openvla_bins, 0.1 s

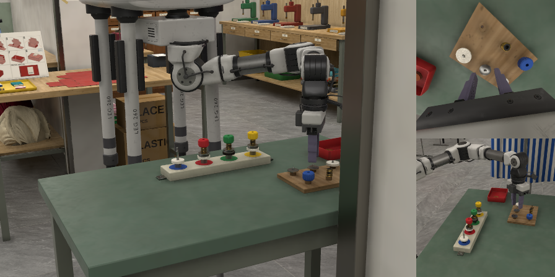R 270 42 1477, 3 96 26, -28 26 -92, 39. Base. Camera 500, -3 -96 -27

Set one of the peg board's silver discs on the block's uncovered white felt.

128 133 129 128 128 128 90 128 128 128
